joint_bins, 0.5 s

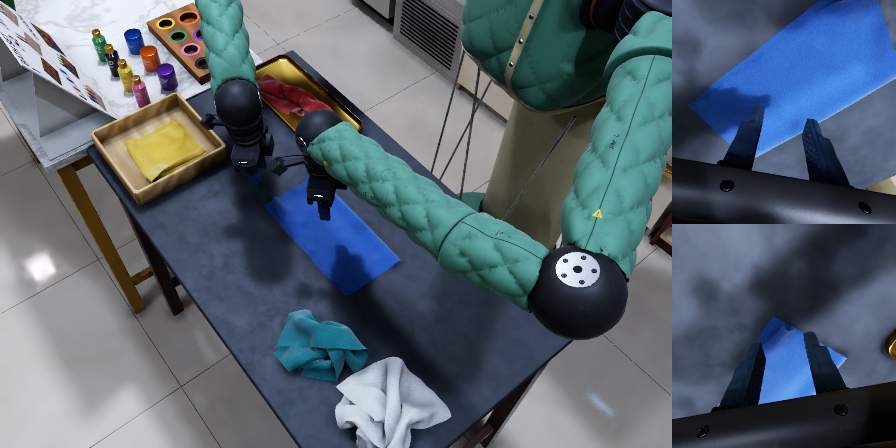R joints 89 38 -106 109 -92 77 110, 692 -103 105, -9 -1 -100, -62 -78 7, 38. L joints 85 37 -101 119 82 -80 42, 617 54 117, -5 0 -100, -66 -75 4, 38. Torso joints 726. Base. Camera 992 712 1104, -30 -50 -81, -86 51 0

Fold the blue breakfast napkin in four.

129 129 129 129 129 128 121 89 129 126 129 129 128 128 138 89 126 128 128 128
